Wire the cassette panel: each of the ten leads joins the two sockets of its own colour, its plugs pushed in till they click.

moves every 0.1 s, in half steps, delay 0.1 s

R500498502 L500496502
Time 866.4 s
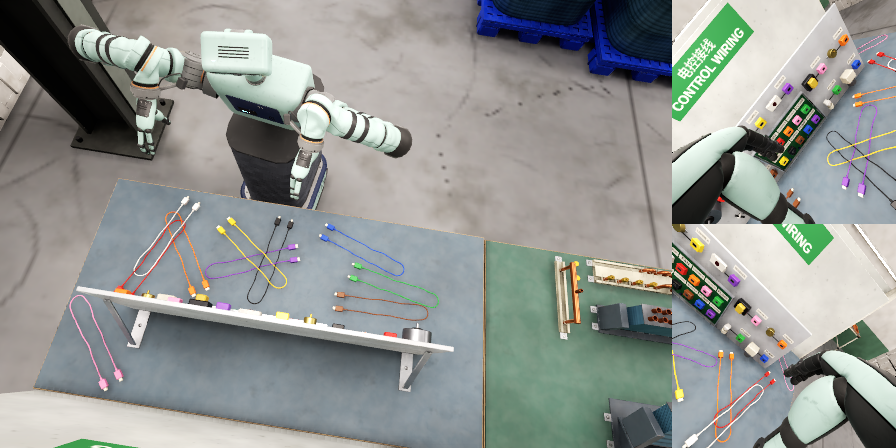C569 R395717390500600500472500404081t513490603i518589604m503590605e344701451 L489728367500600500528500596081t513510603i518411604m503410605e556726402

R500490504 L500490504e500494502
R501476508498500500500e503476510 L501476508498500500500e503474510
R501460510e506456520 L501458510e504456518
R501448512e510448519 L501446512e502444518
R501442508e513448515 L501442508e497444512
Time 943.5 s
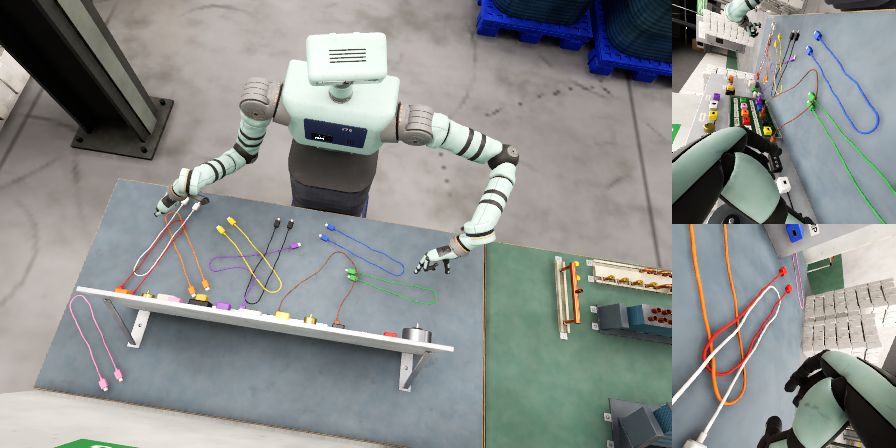C569 R375805377464586535431500428019t513517591i514561591m505536563e437803434 L596780319502587450600500503060t513511603i513412604m506464562e650747404

B499561499
B499556499
B500550500
B500544501
B499537500
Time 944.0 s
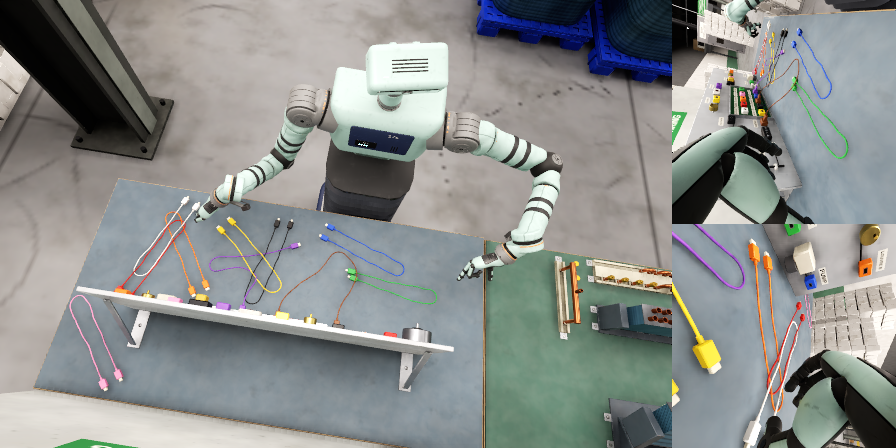C569 R408804373463586535431500428019t513517591i514561591m505536563e469803429 L629780315501587450600500503060t513511603i513412604m506464562e682747399

B499530500
B500522500
B500514500
hold
hold
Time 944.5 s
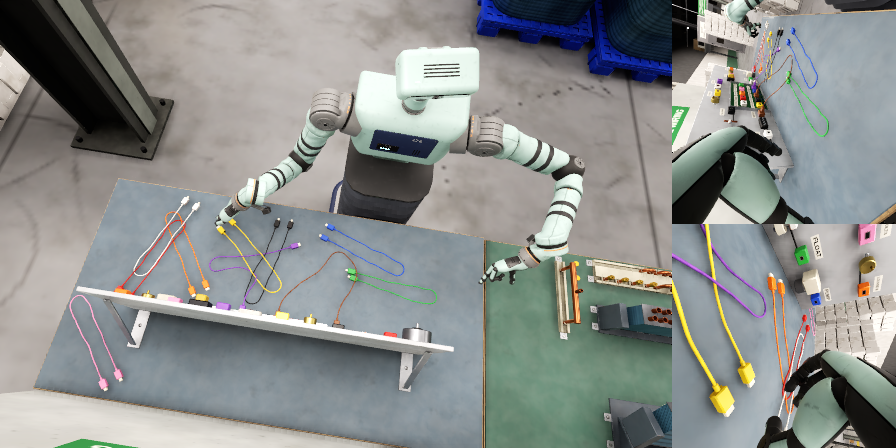C569 R423804371463586535431500428019t513517591i514561591m505536563e484803427 L644780313501587450600500503060t513511603i513412604m506464562e697747397

hold
hold
hold
hold
hold
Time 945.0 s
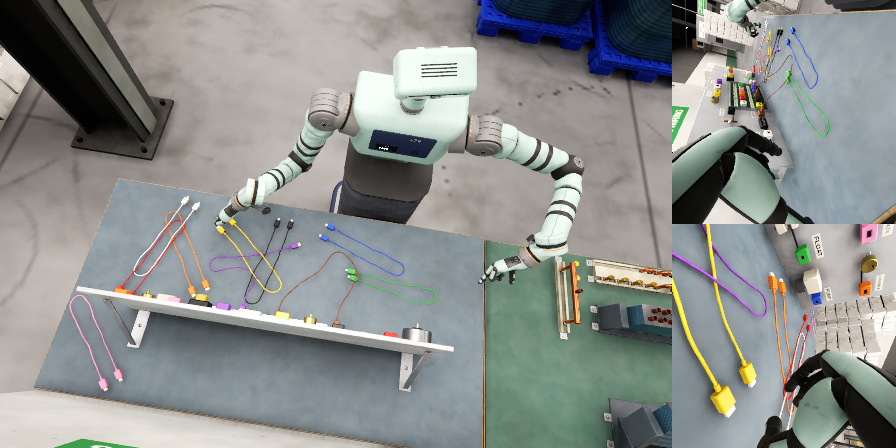C569 R422805371464587535431500428019t513517591i514561591m505536563e484803427 L643780313502587450600500503060t513511603i513412604m506464562e697747398

hold
hold
hold
hold
hold
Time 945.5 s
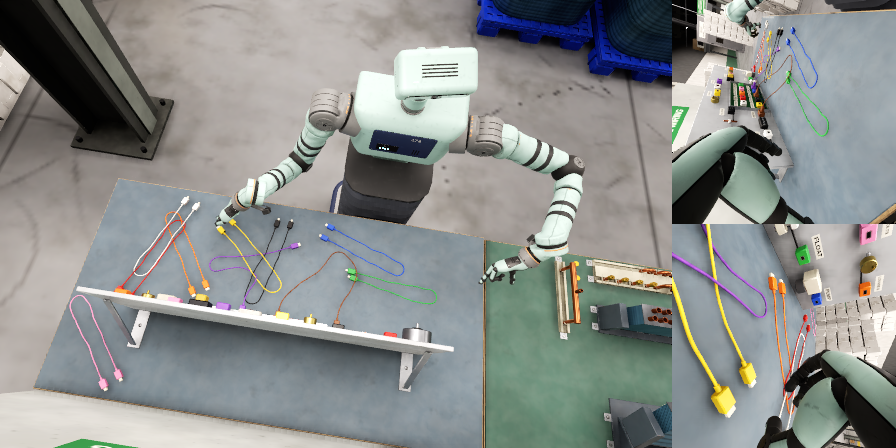C569 R422805371464586535431500428019t513517591i514561591m505536563e484803427 L643780313501587450600500503060t513511603i513412604m506464562e697747398

hold
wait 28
R502508500
R506518499
R508528499
R508534501
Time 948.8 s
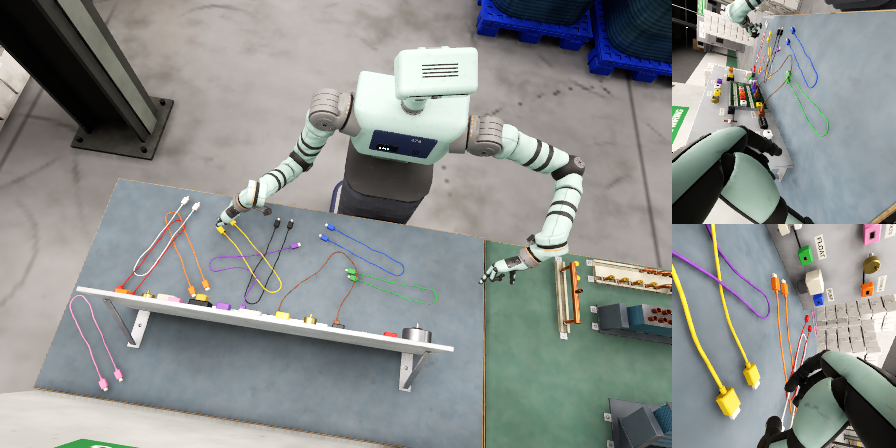C569 R423807370464586535431500428019t513517591i514561591m505536563e485803428 L643780313501587450600500503060t513511603i513412604m506464562e697747398

R508528499
R504518500498498500500
R500510502
hold
R498498502500500498500
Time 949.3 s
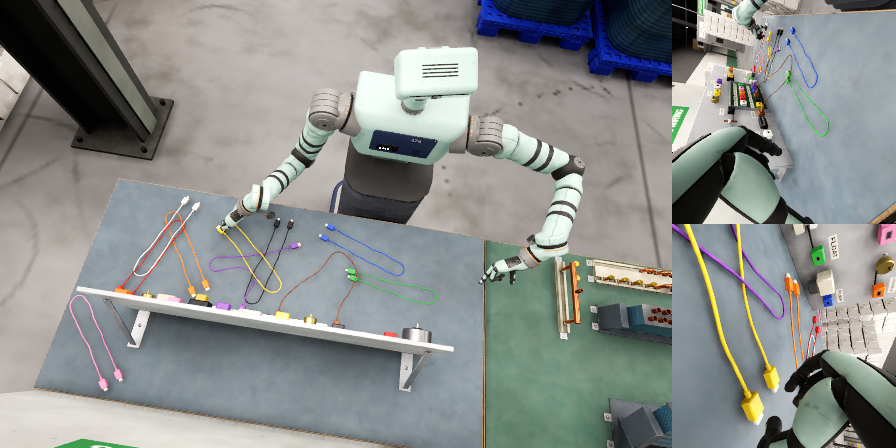C569 R424814370463586534432499427019t513517591i514561591m505536563e487804432 L643780313501587450600500503060t513511603i513412604m506464562e697747398

hold
hold
hold
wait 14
R500508502t500501500i500499500
R498520502t500502500i500498500
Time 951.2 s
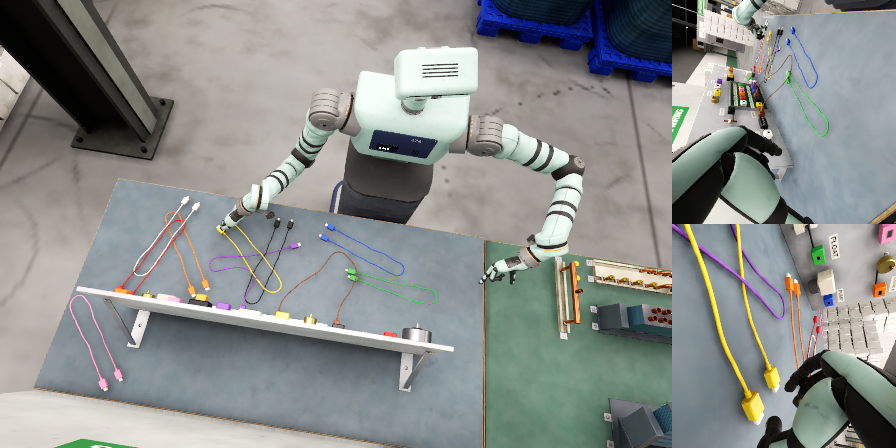C569 R424814370464587534432500427019t513517591i514561591m505536563e486804432 L643780313501587450600500503060t513511603i513412604m506464562e697747398

R498532504t501510497i501491497m500500498
R498538504t501504500i501496500m500501500
R498530502t501505499i501496499m500500499
R498518502500500500500t500497501i500501502m500500501
R500508502t500500499i500497500
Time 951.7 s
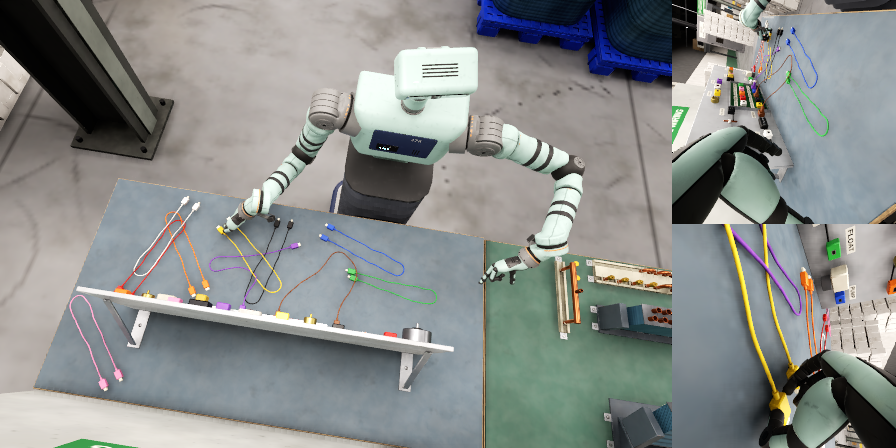C569 R424823370464587534432500427009t514524590i515555590m505537562e487803436 L643780313501587450600500503060t513511603i513412604m506464562e697747398

Rt500508497i501490496m500500498
R500500502t500499501i499502501m500500501
Ri499502502m500500501
Rt501506498i501495498m500500499
Rt502515494i503485493m500500497
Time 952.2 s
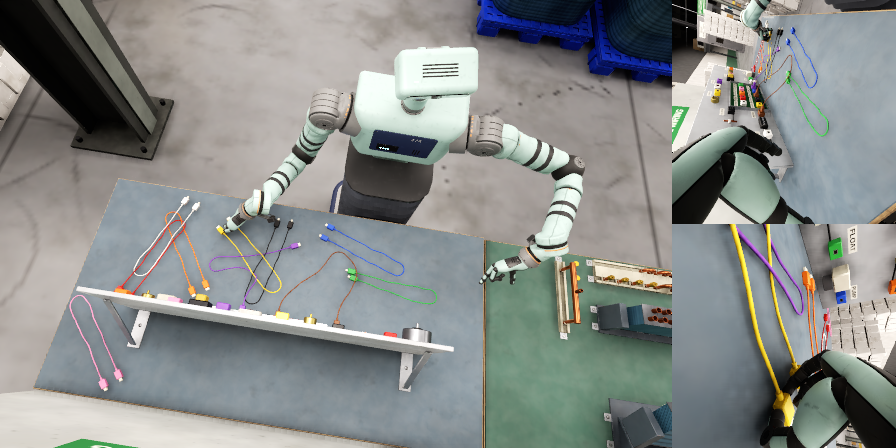C569 R424823370464587534431500427009t514523590i515554591m505536562e487803436 L644780313501587450600500503060t513511603i513412604m506464562e697747398

Rt503521489i504481488
Rt502518491i503483490m500500497
R498500502t502520489i502482489
Ri503482489m500500497
hold
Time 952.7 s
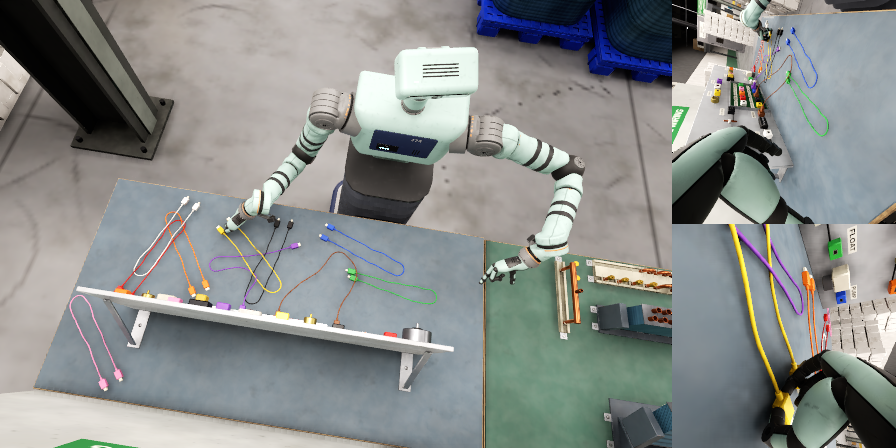C569 R424823370464587534431500427006t514526590i516552591m505537557e487803436 L644780313501587450600500503060t513511603i513412604m506464562e697747398

Rm500500497
hold
hold
Rt503519488i504481487m500501498
hold
hold
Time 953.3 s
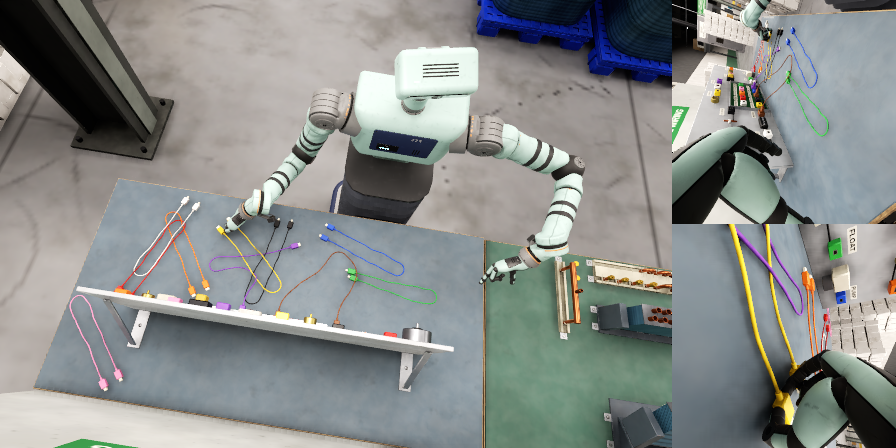C569 R424823370464587534432500427006t514526590i515552591m505537554e487803436 L644780313501587450600500503060t513511603i513412604m506464562e697747398

hold
hold
hold
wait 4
R498492502
R500482502
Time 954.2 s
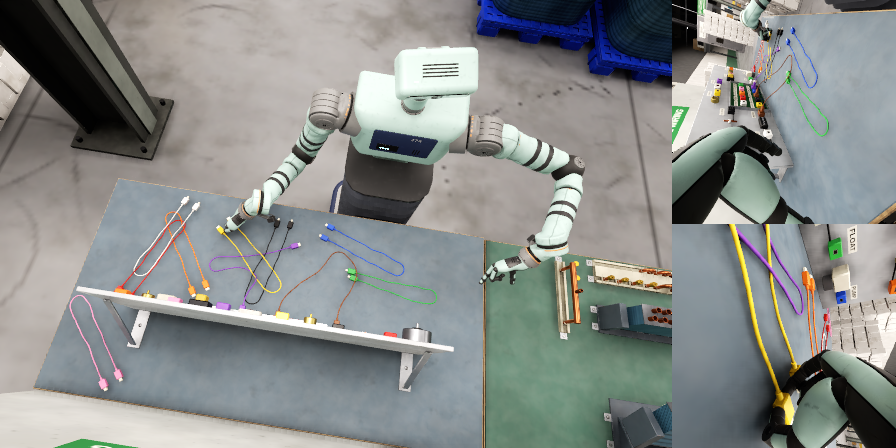C569 R424823370464587534432500427006t515526590i515552591m505538553e487803436 L644780313501587450600500503060t513511603i513412604m506464562e697747398

R504464498500494500500e492498495
R509444493500488500500e487498493 L498498502
R521426484500476500500 L486500503498500500500
R532414473500462500500 L468502503496500500500
R539408469500454500500 L442506501492502499500
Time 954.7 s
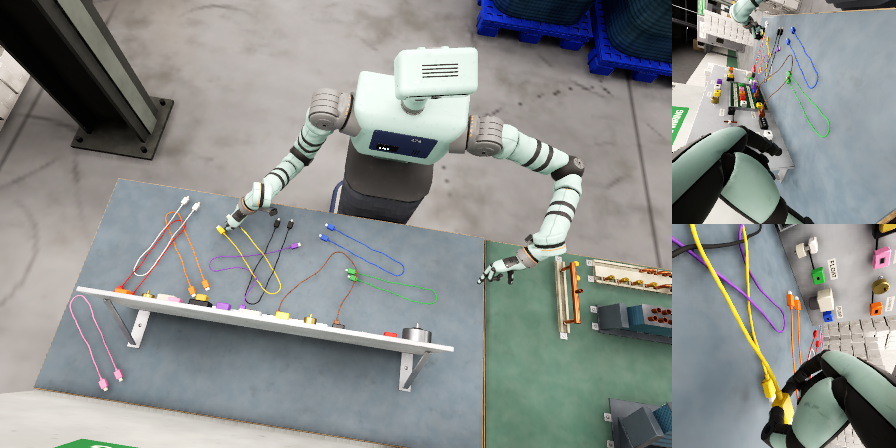C569 R428809367459587529443500418006t515526590i515552591m505538553e485803434 L641781313501586449600500503060t513511603i513412604m506464562e697748397

R543408464500450500500 L418512499488502499500
R547414460500446500500e472490458 L402516498484502501500e475546460
R551424458500444500500 L392516499484502501500e464564455
R558448451500446500500 L388516502484502501500e449574448
R567472444500446498500 L386516502482502502500e438582451
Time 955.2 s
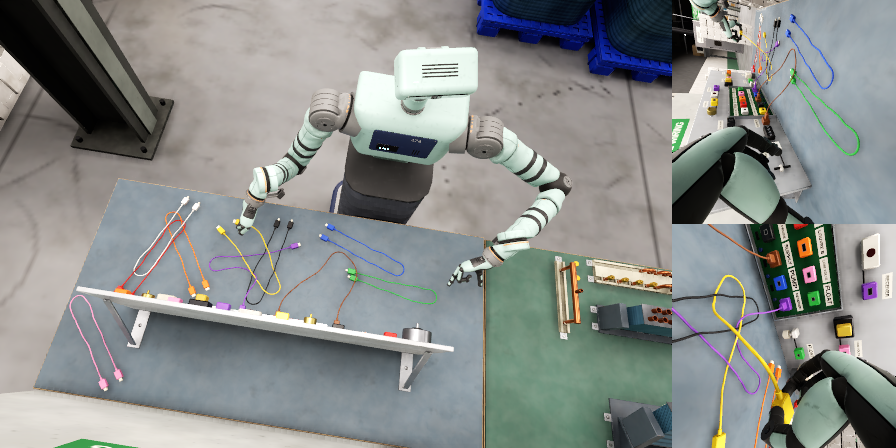C569 R441786355450586506489500401006t515526590i515552591m505538553e479801423 L616785311501579439600499501060t513511603i513412604m506464562e692757388

R575494435500446498500 L386518500482502502500e424584452
R578510431500446498500 L386518500484502499500e414582457
R580516429500444498500 L386518500484502499500e405578464
R580518429498444498500 L388516500482502502500e401570474
R580518429498446498500 L388518500482502502500e398562481
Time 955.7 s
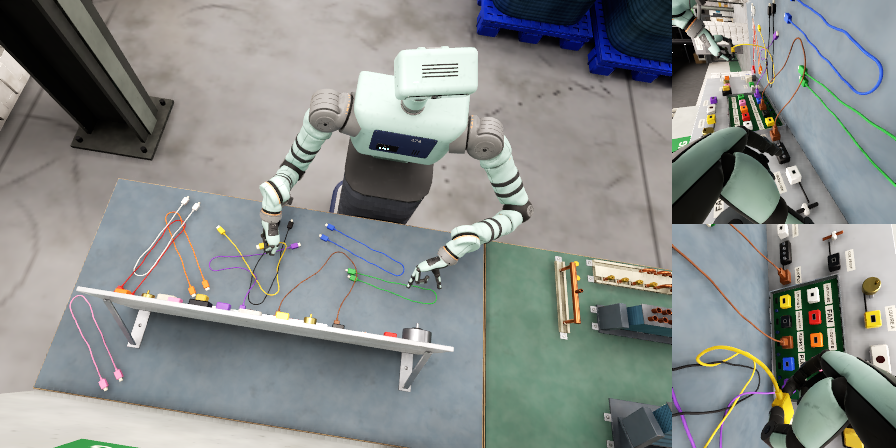C569 R465788334455586478544501410006t515526590i515552591m505538553e478799414 L582791309500567426600500500060t513511603i513412604m506464562e665783374

R582516429500446498500e506494457 L388518500484502501500e396554487
R582518429500444498500e508492453 L388518500484502501500
R580522429498444498500e510488451 L388520502484502501500
R576530431498444498500e512488451 L388520502484502501500
R573538436500446498500e514486451 L388518500482502500500
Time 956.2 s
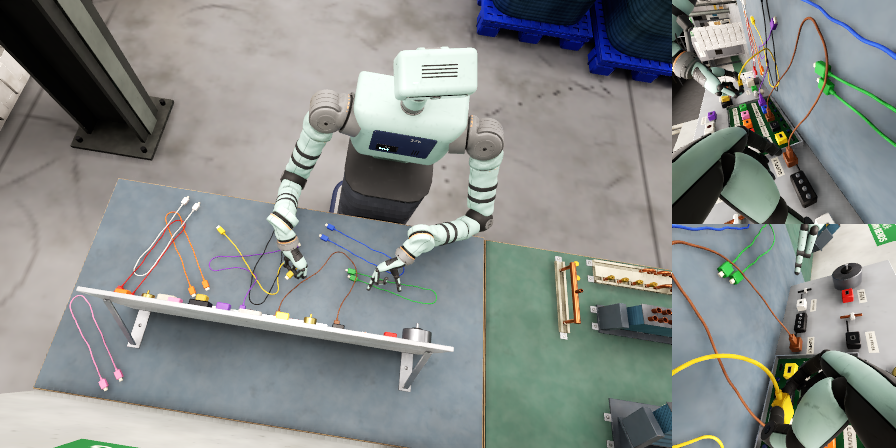C569 R485794315470586460580501440006t515526590i515552591m505538553e480797404 L554796308499557418600500498060t513511603i513412604m506464562e642793371

R569546438500446498500e518486450 L389518497482502500500
R565552438498450498500 L395520497484504501500e426488478
R551546441498460500500 L411522488484504501500e441480473
R536534447500470500500 L430522478484502501500e444484483
R520520454500482500500 L451522472486502501500
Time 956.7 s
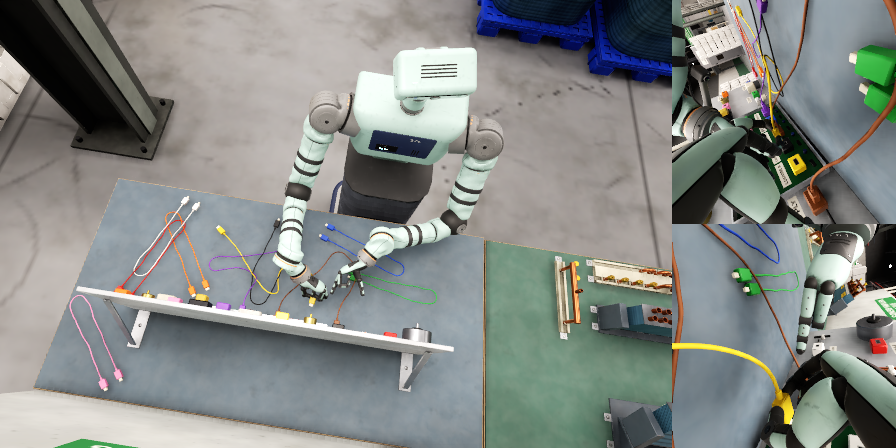C569 R501807298490587451598500481006t515526590i515552591m505538553e484793391 L526801305497543410600500496060t513511603i513412604m506464562e619793368

R507508461500492500500 L467520469486502501500
R500500472 L480512474490502501500
R499498484 L491508485494502501500
L497502494
R502496500
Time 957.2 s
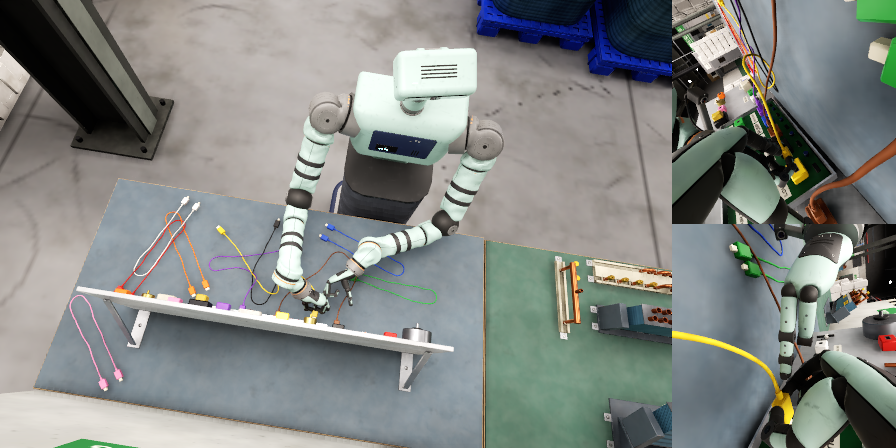C569 R503809290493587451599500487006t515526590i515552591m505538553e486787382 L518805298495534406600500495060t513511603i513412604m506464562e611790366

hold
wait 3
R502496502 L504498500
R504496502 L506498499
hold
Rt500519488
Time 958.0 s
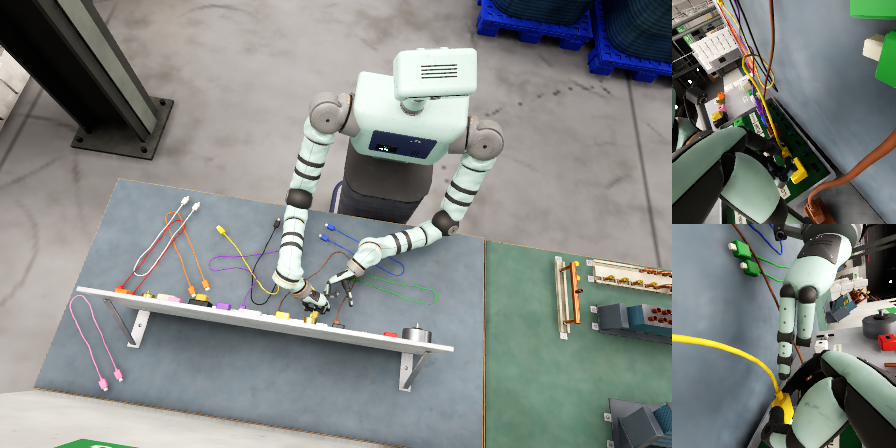C569 R503809289493587451599500486006t515526590i515552591m505538553e486787382 L519806298495534406600500495060t513511603i513412604m506464562e611790365

hold
hold
hold
hold
hold
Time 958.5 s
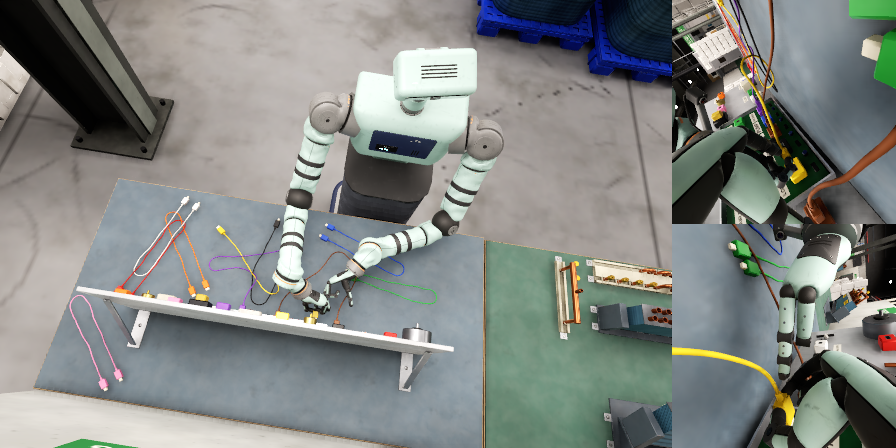C569 R503809289493587451599500486006t513526590i515552591m505538553e486787382 L519806298495534406600500495060t513511603i513412604m506464562e611790365

hold
hold
hold
R500496496504500500500
R497496490508500499500
R497496488508500499500
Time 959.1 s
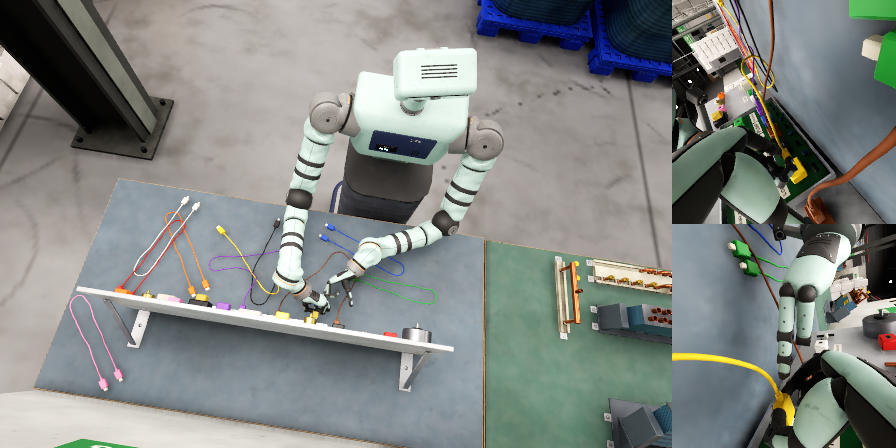C569 R503809289493587452599500487006t513526590i515552591m505538553e486787381 L519806298495534406600500495060t513511603i513412604m506464562e611790365

R499494490506500499500
R499494492
R499496492
R501496494
R501496494
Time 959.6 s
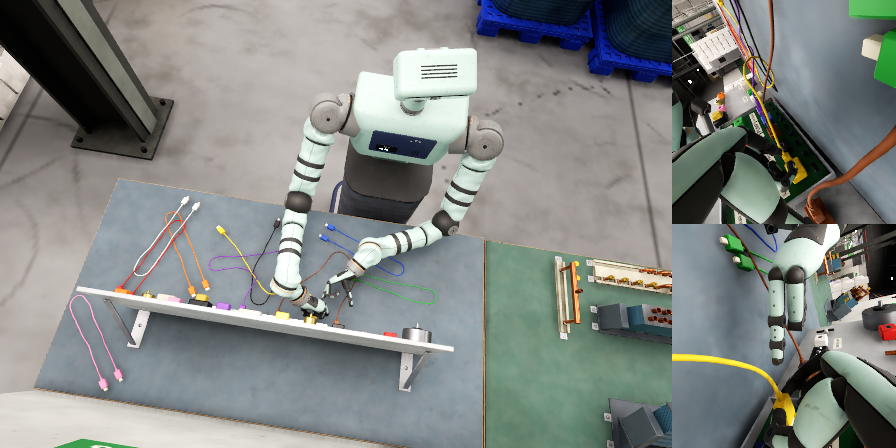C569 R502809286494590456599500487006t513526590i515552591m505538553e486783376 L519806298495534406600500495060t513511603i513412604m506464562e611790365

hold
hold
hold
hold
hold
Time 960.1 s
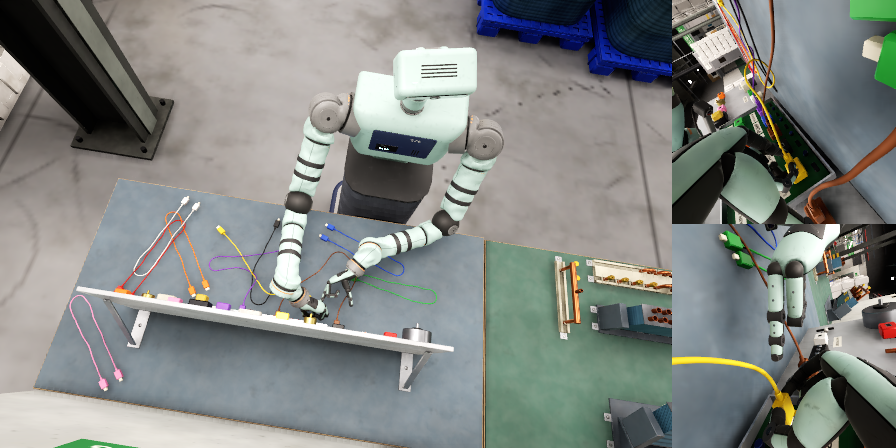C569 R502809285494590456599500486006t514526590i515552591m505538553e486782376 L519806298495534406600500495060t513511603i513412604m506464562e611790365

hold
hold
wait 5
L497500490
L492502479
L490504475
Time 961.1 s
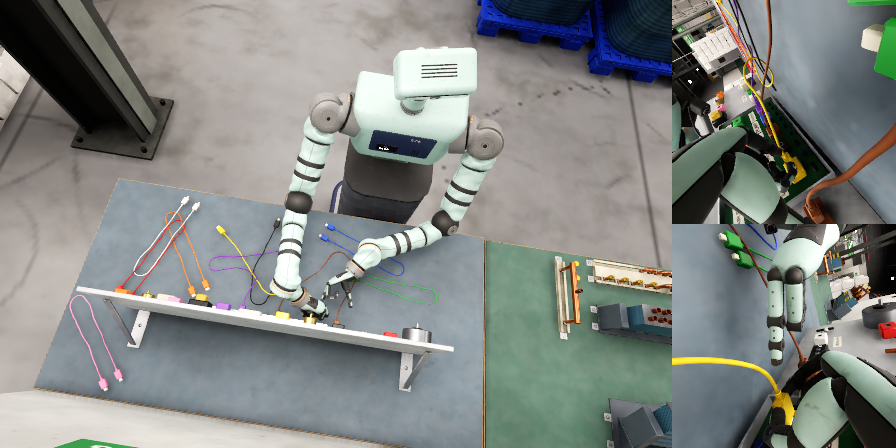C569 R502809285494589456599500486006t514526590i515552591m505538553e486782376 L518806296495534406600500495060t513511603i513412604m506464562e611790365

L490502475
R502496500498502500500 L492502481
R502498500496502498500 L495500486
R504498498 L499498490
L499498490
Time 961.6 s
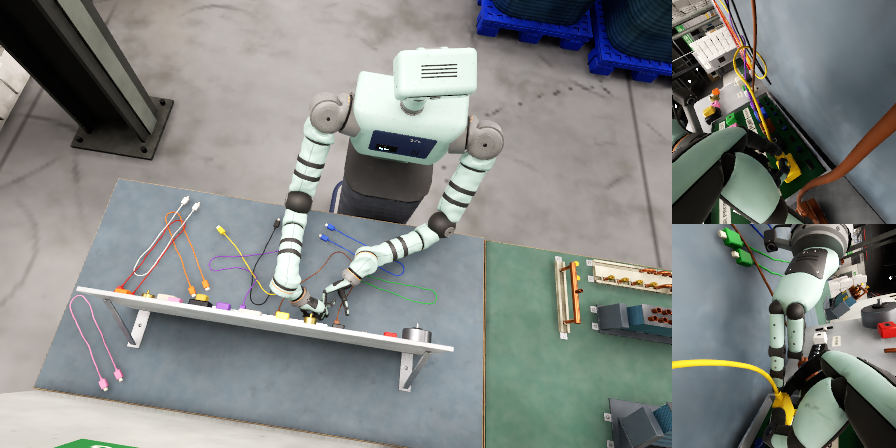C569 R502809285494589454599499486006t514526590i515552591m505538553e486783376 L516807290495534406600500495060t513511603i513412604m506464562e606786362

R502496496 L501498486
R501496494 L503496486i499498499
L505496486
R504498496 L504498482
R501498494t503519488i504482488 L506500479
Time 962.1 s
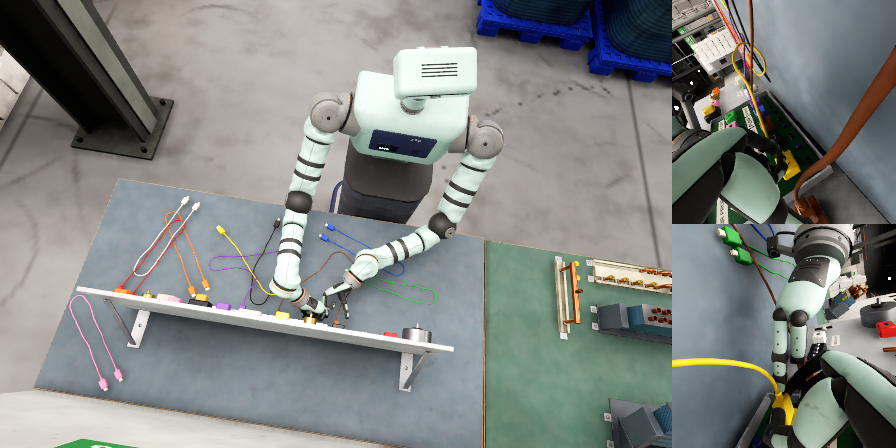C569 R502809284494589454599499486006t514526590i515552591m505538553e486782376 L516807288494534406600500493061t513511603i514411604m506464562e606785360

L506498477i497500499
L504498482
R504496502
Li496502500
hold
Li496503500
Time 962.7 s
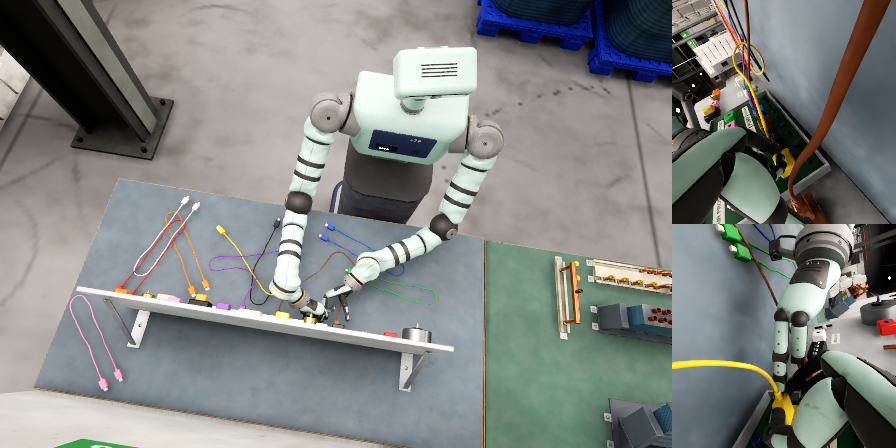C569 R502809283494589454599499486006t514526590i515552591m505538553e486782375 L516807286492534406600500492061t513511603i514410603m506464562e607783359

Rt502515491i503485491 L505496490i495503500
R502496502t501506498i501495498 L507494507
R500496500t500499500i500501500 L510490527
Rt500498500 L518482547i497502500
R502496504t499497500i499502500 L529476560i501497499
R503494512t499497500i499502500 L547474558504498500500i503495499
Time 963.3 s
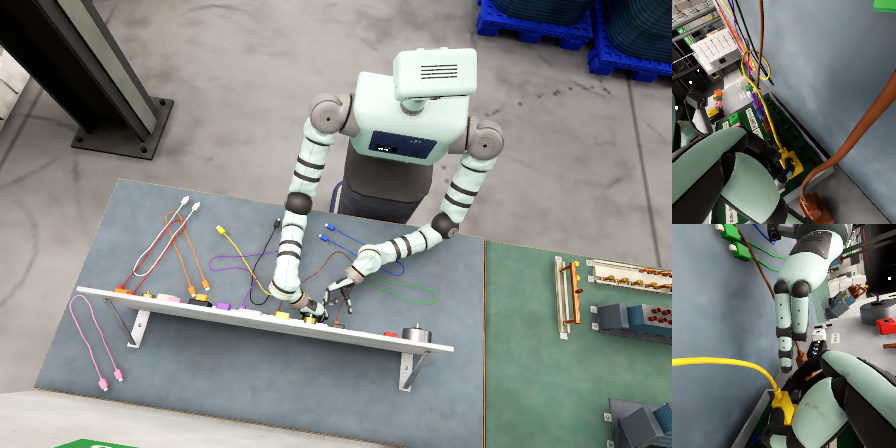C569 R501809283494589454599499486008t514524590i515553591m505538553e486782375 L519805294495534406600500494058t513511603i510416605m506464562e610787362

R504490520t499497500i499503500 L566472549508498499500
R505480530500502500500t499493500i499507500m500499503 L587472533512498499500
R503472538500506500500t500495500m500500505 L604474519516496501500
R494470543500514500500m500500505 L613474512518496500500
R482474546500524500500m500500505e493526539 L617474510518498498500
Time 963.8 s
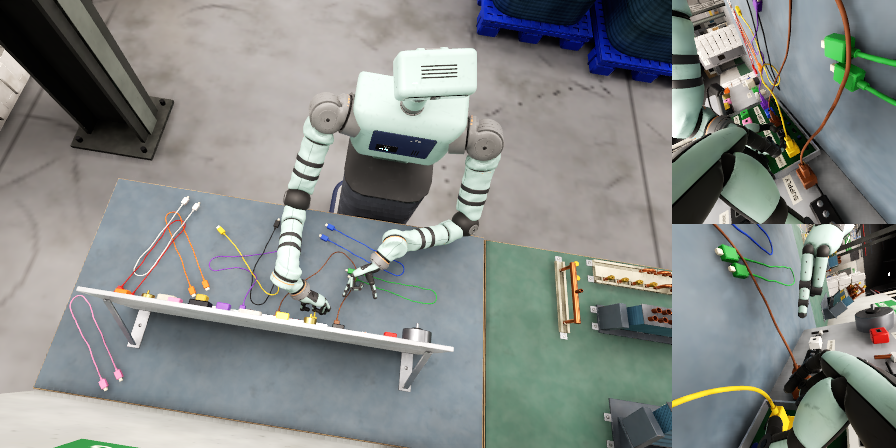C569 R502805290492589454598499482019t513517590i514561592m505537557e484785380 L541799303497544410600500496061t513511603i513411604m506464562e629792367

R468484549500536500500m500500504e498532548 L617474510520498498500
R458492550500546500500m500500503e499534554 L617474510520498498500
R452496550500550500500m500500502e501532554 L617476510518496498500
R450498548500552500500e506528552 L617474508518496498500
R450500548500554502500e514526549 L617474508520498498500
